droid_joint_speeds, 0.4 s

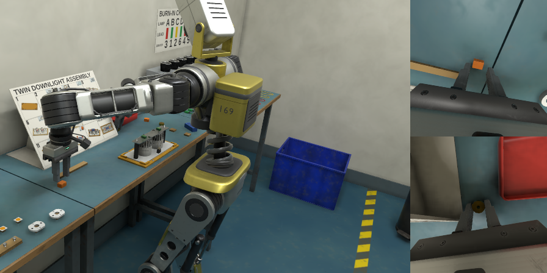R joints 64 39 -82 78 -115 67 33, 541 -223 17, 21 3 -98, 15 -99 0, 25. L joints 84 59 -111 106 -101 66 -128, 401 279 42, 0 0 -100, -3 100 0, 34. Torso joints 441. Base. Camera -421 1150 713, 33 -86 -38, -90 -41 13

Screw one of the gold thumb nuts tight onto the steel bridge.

[0.04, 0.03, 0.02, 0.06, 0.02, 0.06, 0.02, 1.00, 0.00, 0.00, 0.00, 0.00, 0.00, 0.00, 0.00, 0.69, 0.000, 0.000, 0.000, 0.000]
